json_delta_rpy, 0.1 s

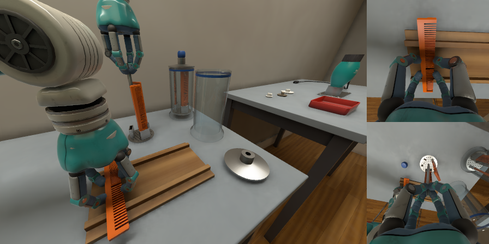R 528 2 205, 0 1 -100, -31 -95 -1, 4, tips 0 -8 123, 8 0 123, 0 10 123, -9 0 123. L 341 49 27, 0 -1 -100, 85 -53 0, 33, tips 0 22 123, 24 0 122, 0 -24 122, -23 0 122. Base. Head -18 28. Camera 164 -28 232, 84 -27 -47, -31 -95 0

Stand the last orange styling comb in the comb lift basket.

{"right": {"grip": 0.00}, "left": {"position": {"x": 0.9, "y": 0.2, "z": 6.1}, "rotation": {"roll": -0.5, "pitch": 0.2, "yaw": -0.5}, "grip": 0.14}}
